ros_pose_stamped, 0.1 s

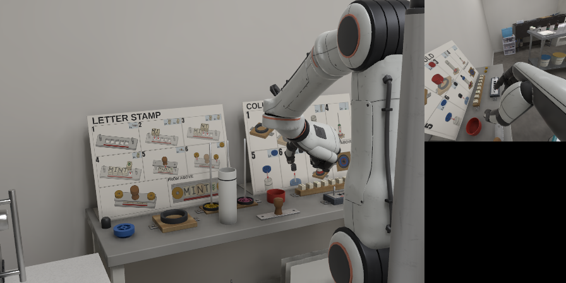R 470 -431 162, 56 -44 -70, -62 -79 0, 46, tips 21 20 176, 21 113 178, 9 62 105, -14 57 94, -30 55 85. Camera -251 672 515, 69 -69 -23, -71 -70 -2
pose: {position: {x: 0.4699, y: -0.4308, z: 0.1625}, orientation: {x: 0.871, y: -0.302, z: 0.366, w: 0.125}}
gripper: {position: 0.0462}
thumb: {thumb_x: 0.0214, thumb_y: 0.0197, thumb_z: 0.1762}
index: {index_x: 0.0214, index_y: 0.1128, index_z: 0.1781}
middle: {middle_x: 0.0085, middle_y: 0.0616, middle_z: 0.1055}
ring: {ring_x: -0.0142, ring_y: 0.0567, ring_z: 0.0937}
little: {little_x: -0.0304, little_y: 0.0554, little_z: 0.0846}

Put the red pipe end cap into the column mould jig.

pose: {position: {x: 0.4908, y: -0.4263, z: 0.1299}, orientation: {x: 0.906, y: -0.252, z: 0.328, w: 0.091}}
gripper: {position: 0.0463}
thumb: {thumb_x: 0.0215, thumb_y: 0.0196, thumb_z: 0.1762}
index: {index_x: 0.0215, index_y: 0.1129, index_z: 0.1780}
middle: {middle_x: 0.0086, middle_y: 0.0617, middle_z: 0.1054}
ring: {ring_x: -0.0143, ring_y: 0.0568, ring_z: 0.0938}
little: {little_x: -0.0300, little_y: 0.0554, little_z: 0.0846}
